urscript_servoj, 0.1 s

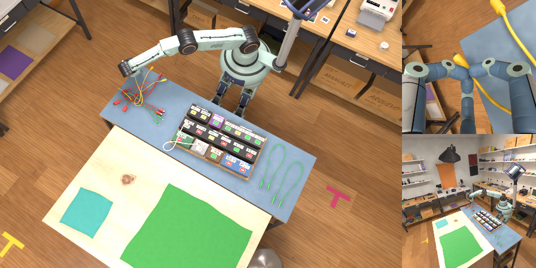R joints 41 58 51 -28 77 -64, 361 -521 40, -49 -29 -82, 70 43 -57, 2, tips 0 -9 129, 9 3 132, -9 2 132. Torso joints 255. Base. Camera 1095 351 1626, -34 -18 -92, -52 85 2
servoj([0.7238, 1.0170, 0.8889, -0.4849, 1.3512, -1.1107])
rq_move(251)
set_thumb([0.000, -0.009, 0.129])
set_index([0.009, 0.003, 0.132])
set_middle([-0.009, 0.002, 0.132])
set_torso([0.255])
set_base([0.000, 0.000, 0.0000])

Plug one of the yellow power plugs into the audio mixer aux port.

rq_move(255)
set_thumb([0.000, -0.006, 0.128])
set_index([-0.002, -0.001, 0.124])
set_middle([0.004, -0.002, 0.124])
set_base([0.000, 0.000, -0.0001])
